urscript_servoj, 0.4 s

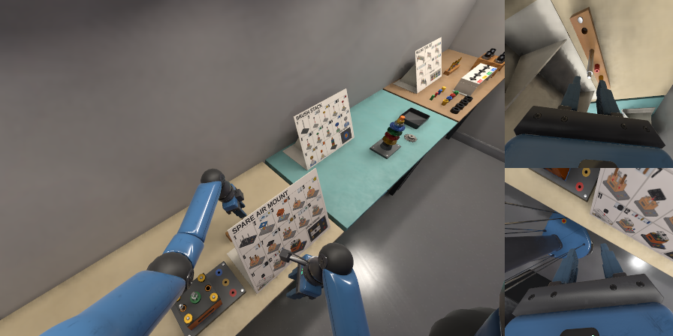R joints 1 -22 131 19 -106 113, 302 -152 1013, 5 30 -95, 95 -31 -5, 44. L joints -16 33 55 22 -81 -73, 607 -21 965, 2 -39 -92, 100 5 -1, 32. Torso joints 841. Base. Camera 109 -9 1765, 67 -7 -74, -11 -99 0
servoj([0.0191, -0.3831, 2.2930, 0.3235, -1.8478, 1.9731]) # right
rq_move(136) # right
servoj([-0.2792, 0.5750, 0.9565, 0.3832, -1.4115, -1.2758]) # left
rq_move(169) # left
set_torso([0.841])
set_base([0.000, 0.000, 0.0000])

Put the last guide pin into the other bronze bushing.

servoj([-0.2793, 0.5835, 0.8939, 0.3872, -1.3604, -1.2968]) # left
set_base([0.000, 0.000, 0.0001])
